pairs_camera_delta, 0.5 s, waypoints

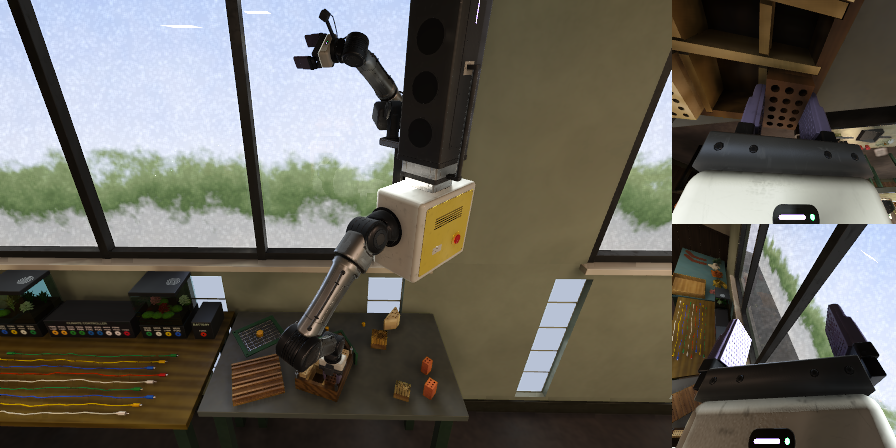R -101 -551 1063, -92 -15 35, 30 -86 41, 94. L -12 595 1305, 0 90 44, 94 15 -32, 42. Base. Camera 1189, 0 -90 -44

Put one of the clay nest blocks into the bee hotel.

L: position x=+0 y=-4 z=-2 rotation rx=+0.0 ry=+0.3 rz=+0.1 grip=+15 | base forward=+0 left=+0 turn_left=+0.0
